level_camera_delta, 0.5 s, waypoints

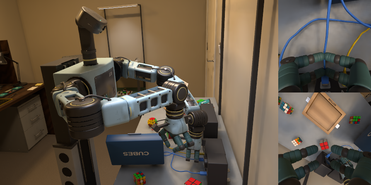R 95 470 716, 0 100 0, -48 0 87, 23, tips 19 -20 109, 19 19 109, -19 20 109, -19 -20 109. L 192 663 915, -11 99 4, 23 -2 97, 0, tips 19 5 110, 19 -7 110, -19 -6 109, -19 7 109. Base. Camera 701, -2 32 95, 100 8 0

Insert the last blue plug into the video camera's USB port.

R500500500500500500501t500500500i500500500m500501500r500501499 L517499497500500500500t500493494i500512490m500510492r500490492 B500500500
